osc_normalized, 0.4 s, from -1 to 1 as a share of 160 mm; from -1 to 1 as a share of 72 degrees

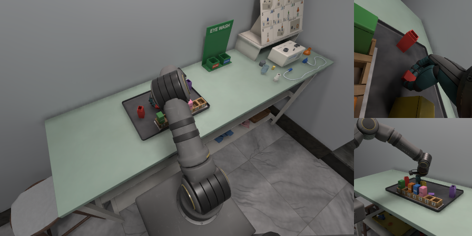R 547 -88 18, 0 0 -100, 61 79 0, 23, tips 13 20 105, 18 55 105, 3 55 105. Base. Camera 4 120 666, 51 -31 -80, -52 -86 0

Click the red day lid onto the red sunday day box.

[-0.016, 0.166, 0.401, -0.052, -0.001, 0.006, 0.85, 0.006, 0.069, -0.024, -0.003, -0.041, -0.010, -0.002, -0.026, -0.005, 0.000, 0.000, 0.000]
